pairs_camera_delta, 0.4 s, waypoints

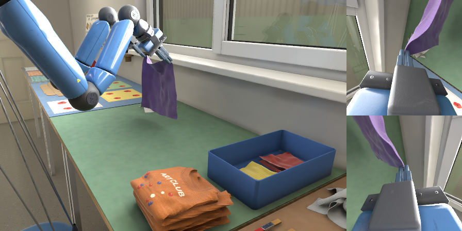R -22 -220 1087, 59 56 58, 60 -79 14, 2. L -136 -283 1259, 59 56 58, -60 79 -14, 2. Base. Camera 1209, 0 -95 -32

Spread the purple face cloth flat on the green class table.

R: position x=+0 y=+0 z=+0 rotation rx=+0.0 ry=+0.0 rz=-0.1 grip=-2 | L: position x=+0 y=+0 z=+0 grip=+1 | base forward=+0 left=+0 turn_left=+0.0
